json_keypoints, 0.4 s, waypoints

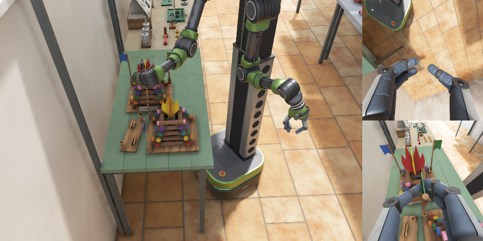R 532 -141 1147, -50 -67 -55, -82 57 5, 0, tips 0 -7 144, 12 6 146, -12 5 146. L 99 562 1083, 0 0 -100, -46 89 0, 20, tips 0 19 145, 12 -17 146, -12 -18 147. Base. Camera 1063 1195 2203, -34 -62 -71, -85 52 -4
{"right": {"points": [592.1, -60.9, 1212.9, 539.8, -146.6, 1146.4, 523.4, -135.1, 1147.5], "thumb": [0.0, -7.2, 144.3], "index": [11.5, 6.4, 145.7], "middle": [-11.5, 5.3, 146.3]}, "left": {"points": [99.1, 562.4, 1202.6, 90.4, 580.1, 1082.6, 108.4, 544.9, 1082.6], "thumb": [0.0, 18.9, 145.0], "index": [11.5, -17.4, 146.3], "middle": [-11.5, -18.0, 146.7]}, "base": [0.0, 0.0, 0.000]}

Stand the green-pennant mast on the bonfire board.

{"right": {"points": [591.6, -61.0, 1183.9, 539.3, -148.2, 1119.3, 522.9, -136.9, 1120.4], "thumb": [0.0, 11.0, 135.0], "index": [11.5, -8.7, 138.5], "middle": [-11.5, -12.9, 137.2]}, "left": {"points": [99.8, 562.0, 1202.7, 91.1, 579.7, 1082.7, 109.2, 544.4, 1082.8], "thumb": [0.0, 19.0, 144.9], "index": [11.5, -17.5, 146.2], "middle": [-11.5, -18.1, 146.7]}}
